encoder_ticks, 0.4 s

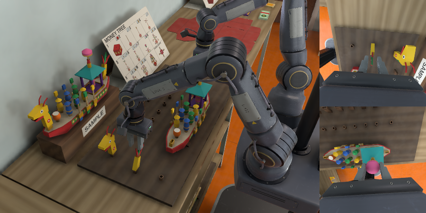R joints -22 19 5 102 -22 68 36, 405 -101 1017, 2 0 -100, 0 -100 0, 39. L joints -12 30 -27 92 -8 56 82, 487 301 929, 0 0 -100, 100 -1 0, 25. Torso joints 488. Base. Camera 81 943 1746, 33 -68 -65, -90 -44 0
1798,2267,2101,3214,1802,2824,2460,39,1914,2390,1744,3099,1960,2686,2986,25,488,0,0,2048

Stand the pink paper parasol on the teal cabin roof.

1797,2267,2102,3214,1802,2824,2461,37,1930,2418,1747,3119,1967,2638,2981,25,488,0,0,2048
